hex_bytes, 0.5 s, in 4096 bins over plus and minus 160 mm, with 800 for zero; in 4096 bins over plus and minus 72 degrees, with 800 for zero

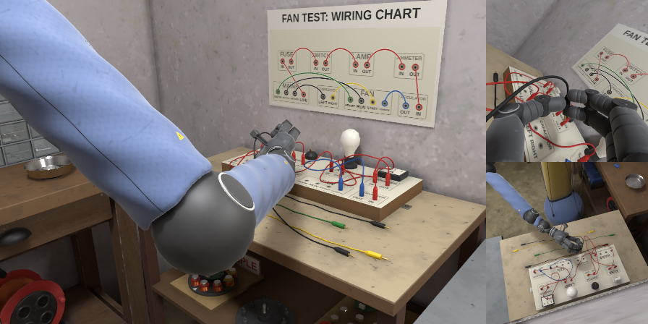R 79 338 1196, 4 3 100, 73 -68 0, 2, tips 0 -13 159, 15 10 160, -15 12 161. Base. Camera 496, -1 32 95, 100 4 0

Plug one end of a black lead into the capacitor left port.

69079F9065F46BCB59FFF800800800800800800800800800800800800
